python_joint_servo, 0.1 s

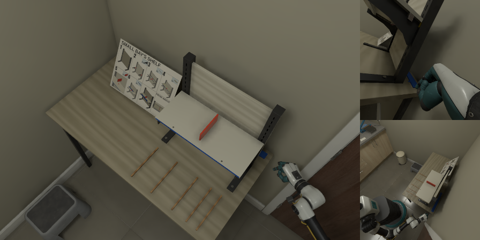R joints 7 32 107 25 -36 21, 575 -352 77, 56 18 -81, 83 -11 55, 0, tips 21 44 81, 17 48 125, 6 43 74, -10 40 66, -23 38 59. Torso joints 278. Base. Camera 257 288 1410, 48 -20 -86, -37 -93 2
arm.servo_j([0.131, 0.557, 1.867, 0.443, -0.621, 0.362])
arm.gripper.move(0.000)
arm.move_thumb(0.021, 0.044, 0.081)
arm.move_index(0.017, 0.048, 0.125)
arm.move_middle(0.006, 0.043, 0.074)
arm.move_ring(-0.010, 0.040, 0.066)
arm.move_little(-0.023, 0.038, 0.059)
torso.move(0.278)
base.move(0.000, 0.000, 0.000)

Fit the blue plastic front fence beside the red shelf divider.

arm.servo_j([0.233, 0.523, 1.754, 0.504, -0.648, 0.243])
arm.move_thumb(0.022, 0.044, 0.081)
arm.move_index(0.017, 0.048, 0.124)
arm.move_ring(-0.009, 0.040, 0.067)
